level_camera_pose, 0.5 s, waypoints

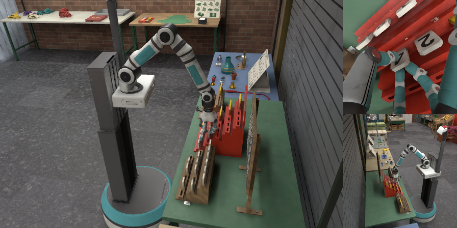R 188 1026 1409, 5 100 -1, 97 -5 -23, 19, tips 0 -18 146, 106 -34 135, 10 14 146, -11 14 146, -106 -34 135. Base. Camera 1144, -2 54 84, 100 5 0
R547756602505600499597495477019t500500500i500500500m500500500r500500500l500500500 B500500500

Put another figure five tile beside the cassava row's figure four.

R541748594i506498495m500500499l492497493
